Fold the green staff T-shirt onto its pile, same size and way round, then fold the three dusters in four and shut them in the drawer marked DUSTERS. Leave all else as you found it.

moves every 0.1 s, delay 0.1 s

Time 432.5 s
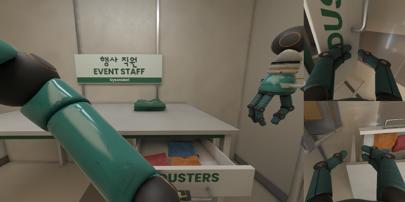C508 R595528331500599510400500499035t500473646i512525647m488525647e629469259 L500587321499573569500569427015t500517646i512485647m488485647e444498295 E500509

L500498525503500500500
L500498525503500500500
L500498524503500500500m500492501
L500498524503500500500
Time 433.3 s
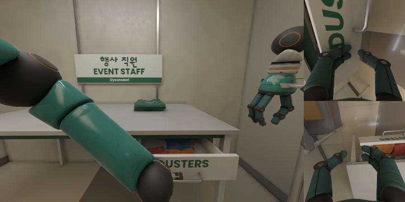C508 R595528331500599510400500499035t500473646i512525647m488525647e629469259 L500587337499567575501575433016t500517646i512484647m488485646e445498294 E500509

L500498524
L500498524502500500500
L500498524503500500500
L500498523503500500500
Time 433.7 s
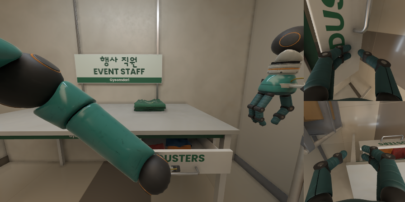C508 R595528331500599510400500499035t500473646i512525647m488525647e629469259 L500587345499564577501577436016t500517646i512484646m488485646e446499294 E500509

L500498523502500500500
L500498522502500500500
L500498520503500500500
L500498518
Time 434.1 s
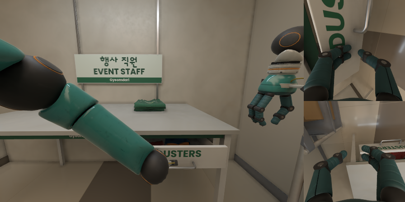C508 R595528331500599510400500499035t500473646i512525647m488525647e629469259 L500587353499562579501579438015t500517646i512485646m488485646e447500294 E500509

L500498517502501500500m500490503
L500498517
L500498515502500501500
L500498513
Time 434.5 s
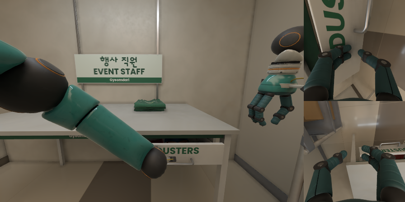C508 R595528331500599510400500499035t500473646i512525647m488525647e629469259 L500587358499560580501580440015t500517646i512485646m488485646e449500293 E500509

L500498512502500500500i500493502
L500498511
L500498509i500493503m500489504
hold
